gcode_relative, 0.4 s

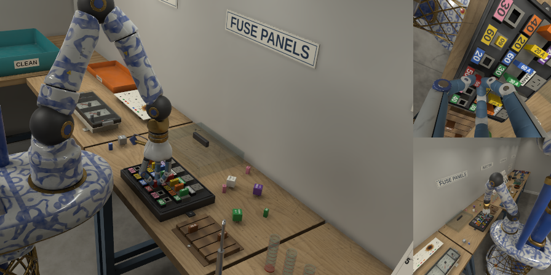R 351 -59 66, 0 1 -100, 100 -2 0, 5, tips 0 -21 146, 5 1 147, -5 1 147. Base. Camera -242 -1103 874, 52 71 -48, 82 -56 7

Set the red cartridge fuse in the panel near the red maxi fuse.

G91 G1 X0.0 Y0.2 Z-3.8 A0.0 B0.0 C0.0 S37.4
M100 (thumb) 0.0 6.9 -5.8
M100 (index) -6.9 -3.8 -12.3
M100 (middle) 7.2 -4.3 -11.2
